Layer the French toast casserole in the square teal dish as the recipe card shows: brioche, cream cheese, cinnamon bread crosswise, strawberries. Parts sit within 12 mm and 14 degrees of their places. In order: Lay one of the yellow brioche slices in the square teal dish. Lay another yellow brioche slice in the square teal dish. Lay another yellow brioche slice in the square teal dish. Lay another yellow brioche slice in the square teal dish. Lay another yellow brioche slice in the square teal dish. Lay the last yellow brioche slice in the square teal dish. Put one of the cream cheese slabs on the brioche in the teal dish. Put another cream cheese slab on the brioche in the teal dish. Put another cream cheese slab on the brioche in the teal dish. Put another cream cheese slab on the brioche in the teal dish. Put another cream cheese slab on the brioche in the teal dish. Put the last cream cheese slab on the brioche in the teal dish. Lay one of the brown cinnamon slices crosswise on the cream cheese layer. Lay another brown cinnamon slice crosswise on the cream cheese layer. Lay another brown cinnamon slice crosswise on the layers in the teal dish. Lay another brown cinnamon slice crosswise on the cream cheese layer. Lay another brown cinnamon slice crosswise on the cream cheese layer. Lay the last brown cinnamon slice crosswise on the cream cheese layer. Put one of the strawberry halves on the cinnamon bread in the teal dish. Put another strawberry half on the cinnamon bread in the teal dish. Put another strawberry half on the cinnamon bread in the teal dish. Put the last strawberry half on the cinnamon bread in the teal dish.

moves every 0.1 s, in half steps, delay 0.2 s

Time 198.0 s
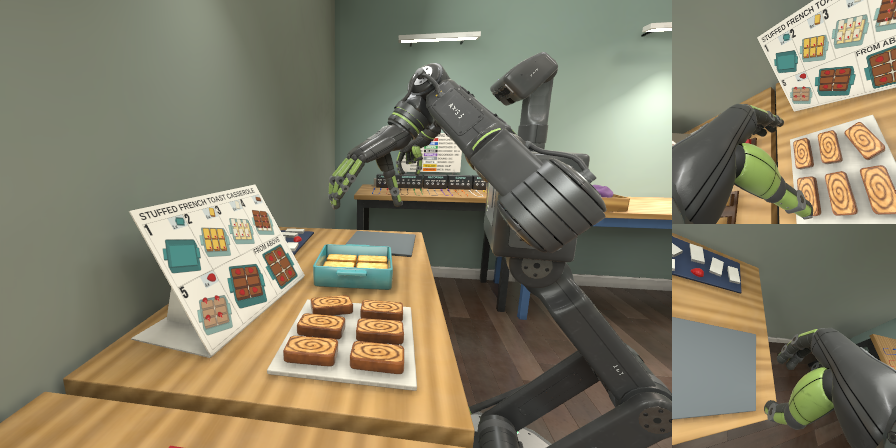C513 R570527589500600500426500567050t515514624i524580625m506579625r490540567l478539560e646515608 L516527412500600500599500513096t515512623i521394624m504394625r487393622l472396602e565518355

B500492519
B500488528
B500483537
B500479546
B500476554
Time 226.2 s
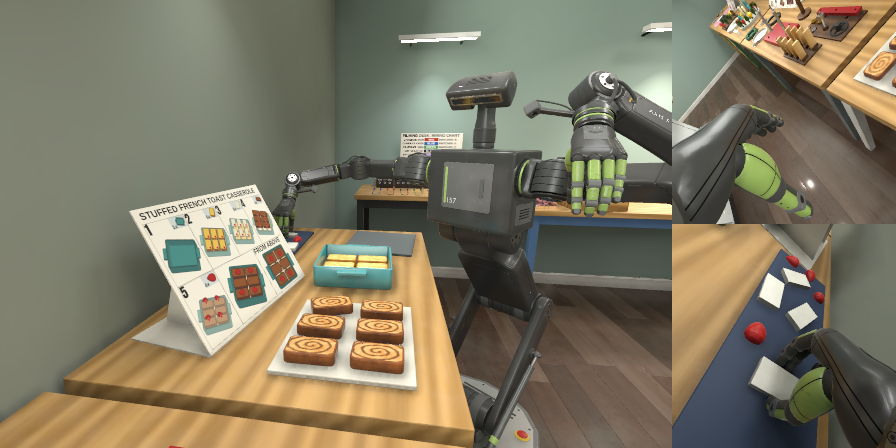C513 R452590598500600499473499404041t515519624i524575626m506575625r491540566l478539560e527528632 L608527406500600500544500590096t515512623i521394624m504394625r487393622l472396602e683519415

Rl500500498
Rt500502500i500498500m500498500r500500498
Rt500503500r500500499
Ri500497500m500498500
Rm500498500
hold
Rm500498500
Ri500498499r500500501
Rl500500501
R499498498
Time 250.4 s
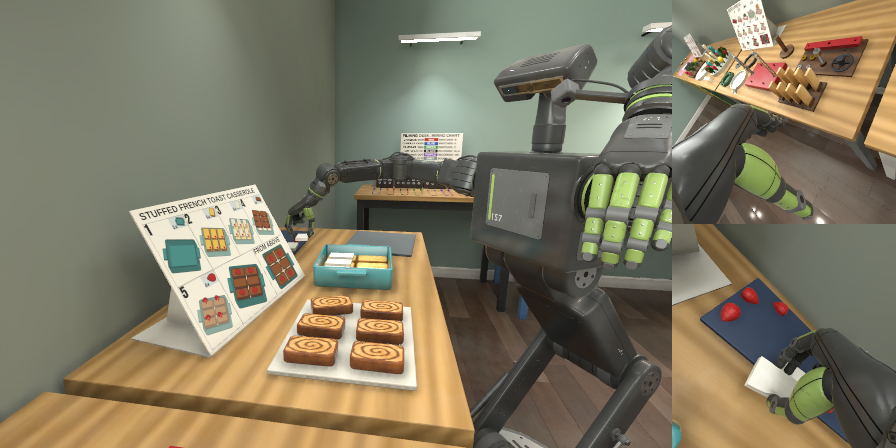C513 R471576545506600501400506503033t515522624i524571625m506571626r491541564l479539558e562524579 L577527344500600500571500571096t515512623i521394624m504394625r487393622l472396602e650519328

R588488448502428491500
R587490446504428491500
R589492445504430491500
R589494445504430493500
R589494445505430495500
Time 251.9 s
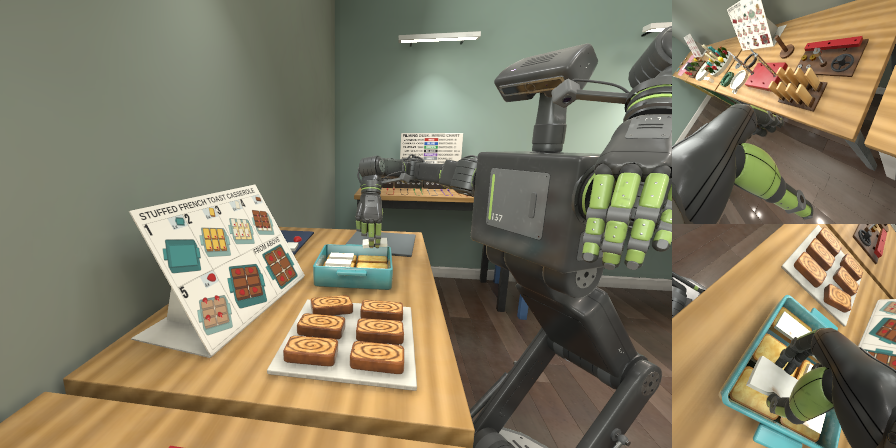C513 R530572510502597522487522403033t515522624i524571625m506571626r490541564l479539559e572526584 L577527344500600500571500571096t515512623i521394624m504394625r487393622l472396602e650519328

R499498498
hold
hold
hold
R498522507
R495546514500498500500
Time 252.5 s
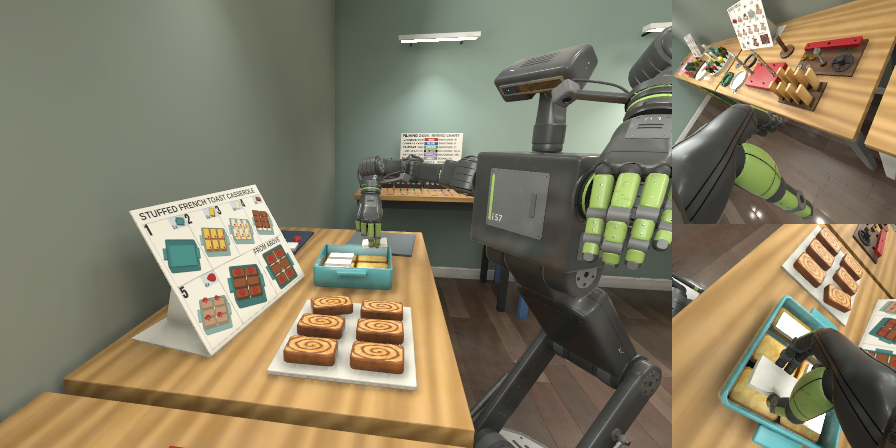C513 R530572510503597522487522403033t515522624i524571625m506571626r490541564l479539559e571526584 L577527344500600500571500571096t515512623i521394624m504394625r487393622l472396602e650519328

R499552511
R501544504
R502526499t501500500i500501501m500501500r500500501
R500508500500500500500t500497500i500504501m500504500
Rt500495500i500505500m500505500r500500501l500500501
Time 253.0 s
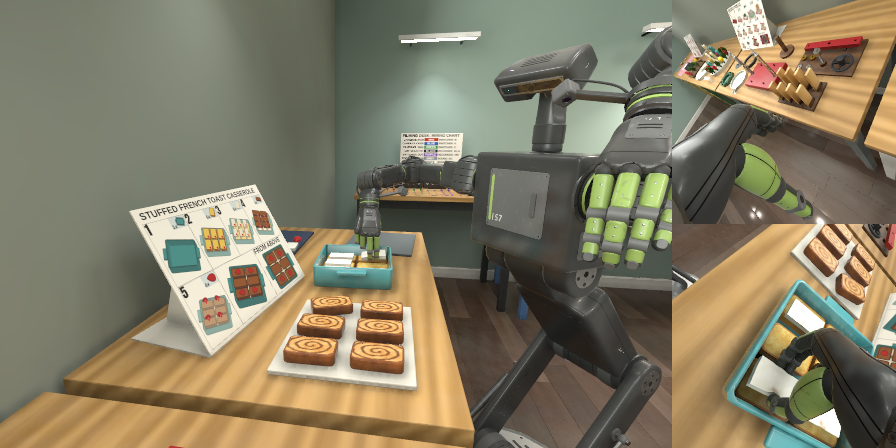C513 R529583512503597522488523403033t515522624i524571625m506571626r490541564l479539559e573527584 L577527344500600500571500571096t515512623i521394624m504394625r487393622l472396602e650519328

Rm500504500
hold
hold
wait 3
R500468500
R495440503500502500500t500497500i500503500m500503499
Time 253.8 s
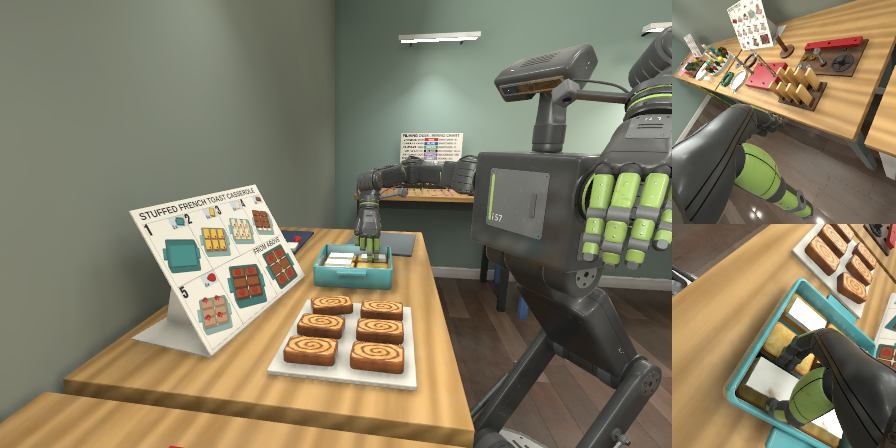C513 R529584512503597522488522403043t515518624i524576625m506576626r491541566l478539560e573527584 L577527344500600500571500571096t515512623i521394624m504394625r487393622l472396602e650519328

R468436521498512501500
R437444542496528501500
R412464557494548502500m500501500
R398484567492564502500
R392496570491570505500
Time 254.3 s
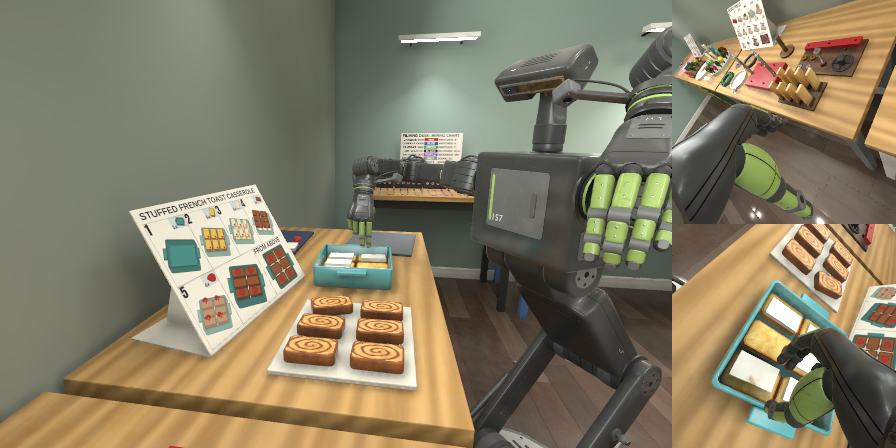C513 R522571516504598520478521405049t515515625i524579625m506579625r491541566l478539560e573527584 L577527344500600500571500571096t515512623i521394624m504394625r487393622l472396602e650519328

R393498572492570508500
R395500571494572510500
R396502569494572510500
R396504567497572511500
R396508567499572511500
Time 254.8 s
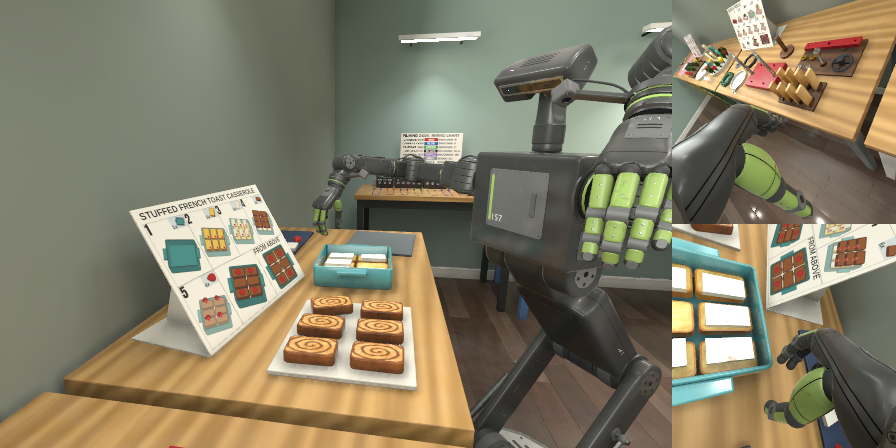C513 R494569535509599507424511436049t515515624i524579625m506579625r491541566l478539560e572526584 L577527344500600500571500571096t515512623i521394624m504394625r487393622l472396602e650519328

R400514566499566513500
R406522560501558512500
R431536543502542508500e461492477 Le501500502
R461544525502524506500
R484526510
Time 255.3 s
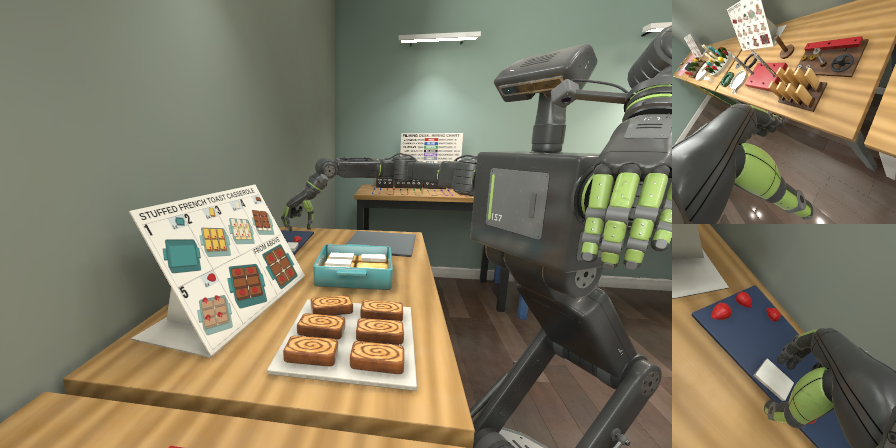C513 R466572554502600499400502494049t515515624i524579625m506579625r490541566l478539560e562525579 L577527344500600500571500571096t515512623i521394624m504394625r487393622l472396602e650519328

R498510501
hold
hold
hold
hold
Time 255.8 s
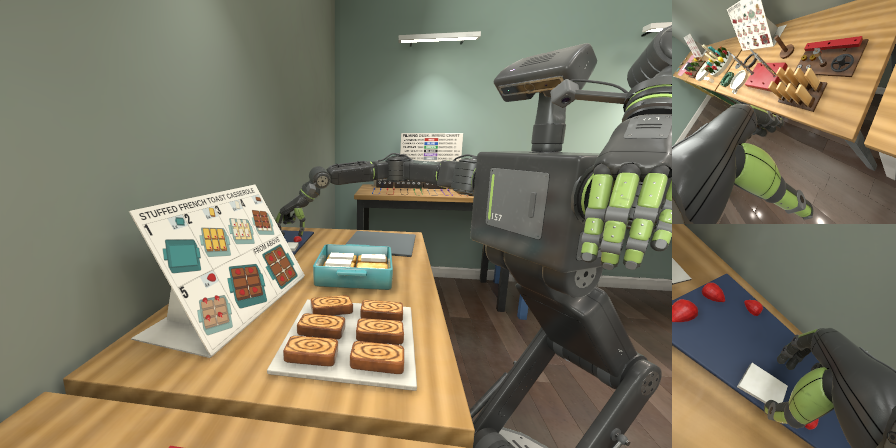C513 R461579557500600499400500505049t515515624i524579625m506579625r490541566l478539560e558524577 L577527344500600500571500571096t515512623i521394624m504394625r487393622l472396602e650519328

R500524500502504501500
R501548502502506501500
R501550502
R501538502
R502522499
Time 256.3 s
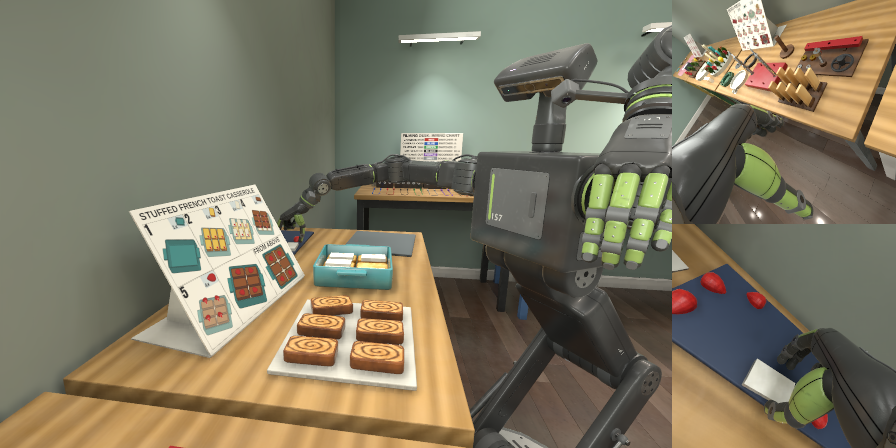C513 R460586557500600501400500507049t515515624i524579625m506579625r491541566l478539560e557525577 L577527344500600500571500571096t515512623i521394624m504394625r487393622l472396602e650519328

hold
hold
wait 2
R501500498t500505500i500495500m500495500
hold
Rt500505500
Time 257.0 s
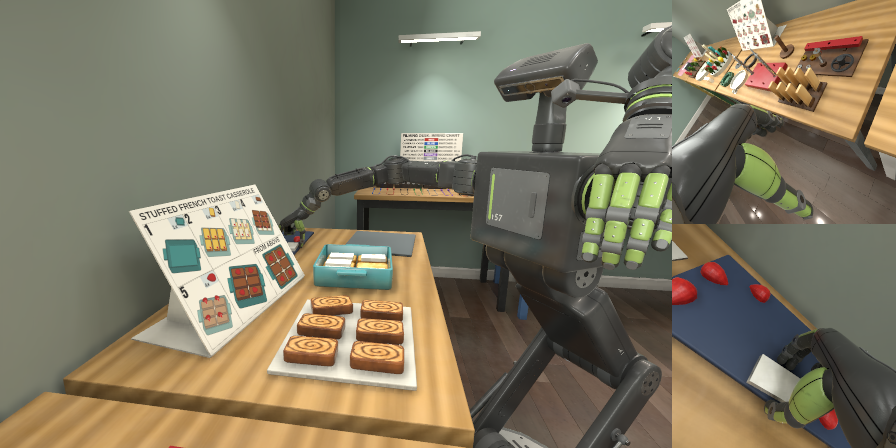C513 R460590558499600500400499507049t515515624i523579625m506579625r491541566l478539560e557526576 L577527344500600500571500571096t515512623i521394624m504394625r487393622l472396602e650519328

R502500499t500500499i500499500m500500501
Rt500502499i500499500m500499500r500500499l500500499
Rt500502500l500500498
Rr500500498
Rl501500498
